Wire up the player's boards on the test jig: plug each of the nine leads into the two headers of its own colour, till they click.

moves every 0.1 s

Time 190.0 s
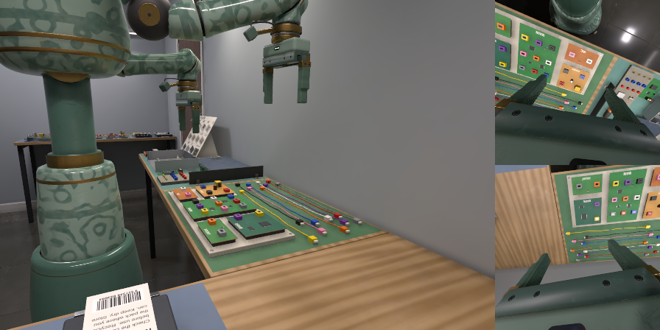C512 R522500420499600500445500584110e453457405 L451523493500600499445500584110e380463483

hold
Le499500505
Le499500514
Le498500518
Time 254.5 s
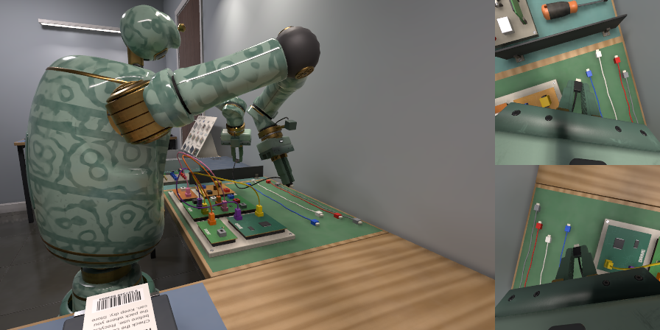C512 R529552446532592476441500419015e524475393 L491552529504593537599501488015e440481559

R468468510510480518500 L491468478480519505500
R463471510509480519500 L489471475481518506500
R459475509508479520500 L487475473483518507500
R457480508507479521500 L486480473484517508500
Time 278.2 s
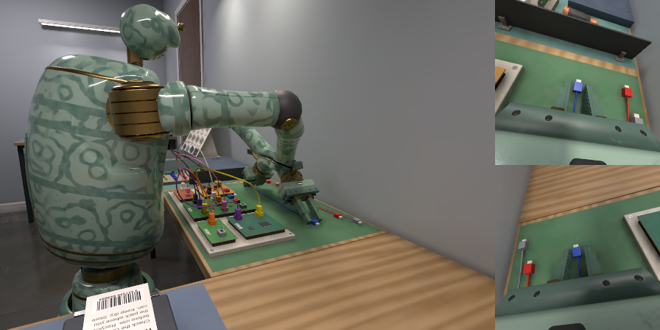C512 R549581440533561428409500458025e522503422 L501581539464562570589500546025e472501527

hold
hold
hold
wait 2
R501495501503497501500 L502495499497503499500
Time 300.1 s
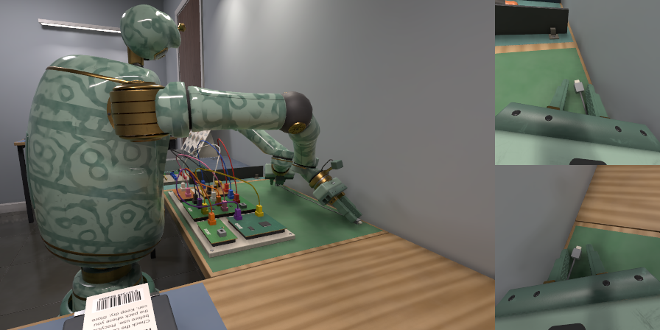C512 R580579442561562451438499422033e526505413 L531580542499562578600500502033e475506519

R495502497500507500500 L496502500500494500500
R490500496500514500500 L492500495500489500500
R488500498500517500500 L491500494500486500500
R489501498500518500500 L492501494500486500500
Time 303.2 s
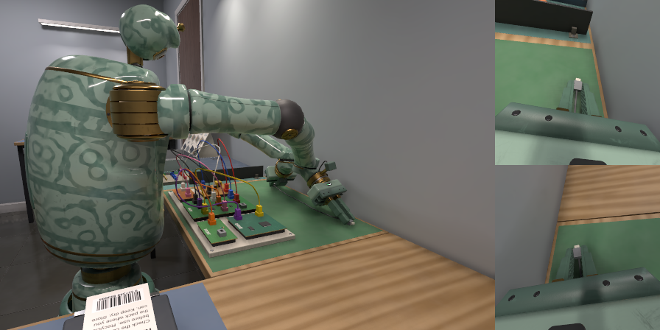C512 R574581440547562437420500440015e523509419 L527581540481562576597500524015e476514513

R499486502504495504500 L501486496494505499500
R495470503507491506500 L499470492489509499500
R490458503510488509500 L497458487485513498500
R485450502513485513500 L497449482481516499500
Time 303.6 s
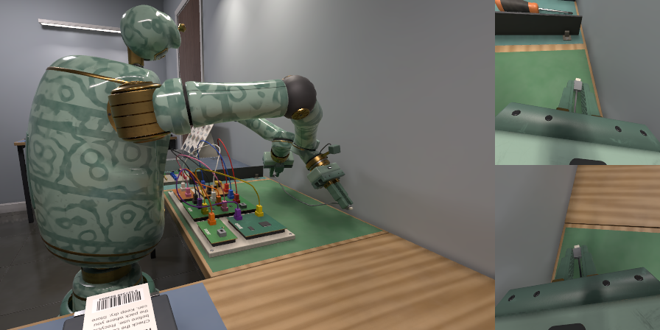C512 R571567442548574452430499429015e527496409 L527568536494574567600500508015e473498525

R480447500514483516500 L497447476478518500500
R473448497513482517500 L495448470477519501500
R466452494512482518500 L492451466477520503500
R459457490511482519500 L489457460478520505500
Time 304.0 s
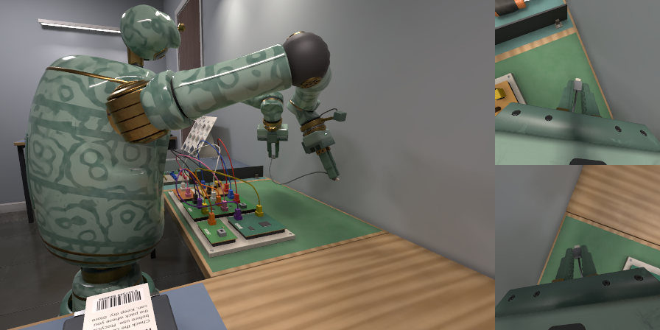C512 R559546440536591479452499412015e527481385 L525546523508592538598500480015e462482539

R453462487510481521500 L487462455478520506500
R447469484509481522500 L484469450479519508500
R443475481507481522500 L481475447480519509500
R440484478505481523500 L478483444480519511500
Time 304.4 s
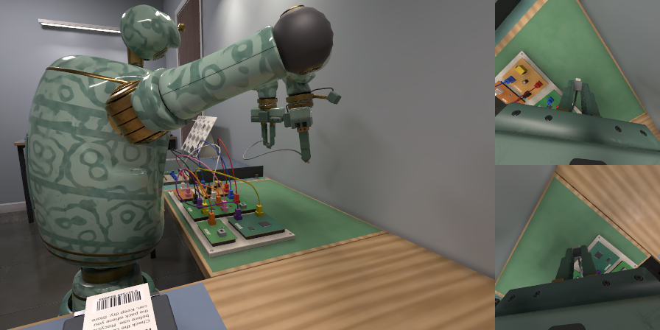C512 R537534433511599497478500402015e522478364 L519534501504600507588500453015e459478541

R437491476504481524500 L476491442480519512500
R436500474502480524500 L475500442481519513500
R436507473500480524500 L474507443483519515500
R438516473498480525500 L474516446484519516500
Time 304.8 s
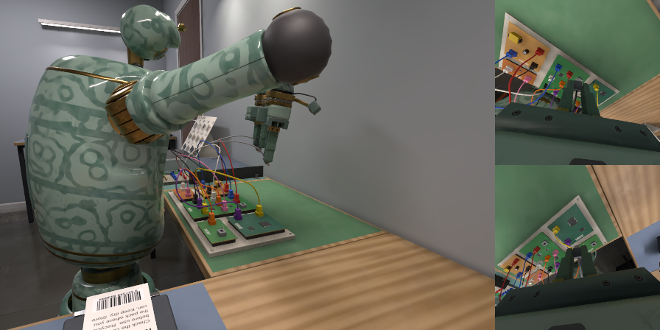C512 R510535421478598498508499400015e518483351 L509534477483597483572500431015e464482536

R442524473497480524500e498517488 L476524450484519516500
R450533476496481523500 L478533458486518517500
R458540479495482522500 L480539466488517517500
R470547484494485518500 L485546476490515515500
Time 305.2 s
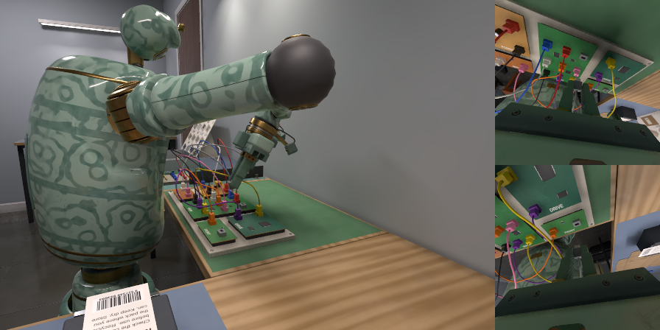C512 R491550411451585481535499406015e519491349 L500549460455585473551500414015e472496526

R480549489495489513500 L490549484493512511500
R489544495497493508500 L494543492496507506500
R495534497 L497534497498503503500
R499521499500499500500 L499521500
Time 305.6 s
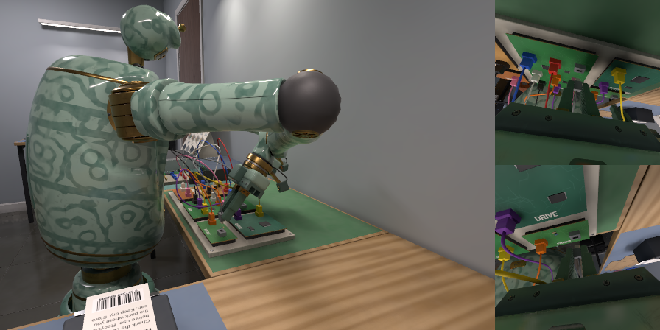C512 R487566409444579473543499410015e523501355 L498565457445579472543499410015e475509519

R499510500 L500510500
R500503500 L500503500
L499501500
hold
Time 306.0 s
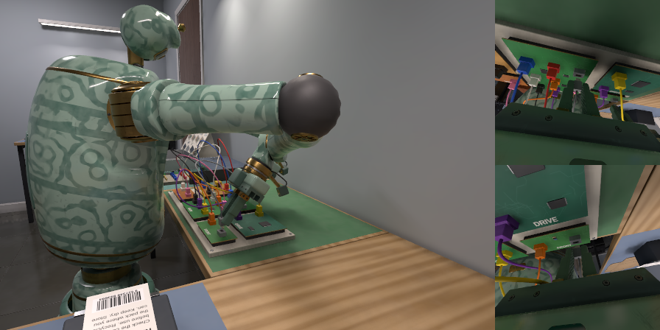C512 R487569409445579473543499410015e523502355 L498568457445579472543499410015e475510519

hold
hold
hold
hold
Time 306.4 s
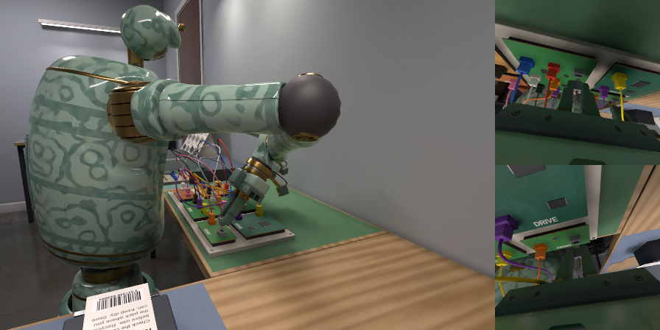C512 R487569409445579473543499410015e523502355 L498568457445579472543499410015e475510519

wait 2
R499500500
R499501500 L500500500
R500503500 L500502501500501500500
R500504500 L499504501
R500504500 L499504500
